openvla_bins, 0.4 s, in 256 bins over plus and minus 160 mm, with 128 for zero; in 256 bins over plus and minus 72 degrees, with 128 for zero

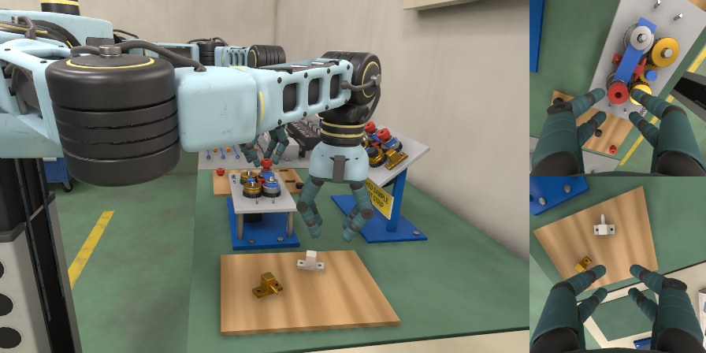R 104 75 552, -3 94 35, 98 9 -18, 31, tips 19 -23 131, 19 24 131, -19 23 131, -19 -23 131. L -5 -44 855, -4 94 34, -85 15 -51, 33, tips 18 25 131, 19 -25 131, -19 -24 131, -19 24 131. Base. Camera 392, 3 -94 -34

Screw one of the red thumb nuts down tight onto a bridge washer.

128 128 128 128 128 128 70 128 128 128 128 128 128 128 128 128 128 128 128 123 131 119 130 56 102 39 128 120 126 128 138 125 128 138 126 128 118 126 128 128 128
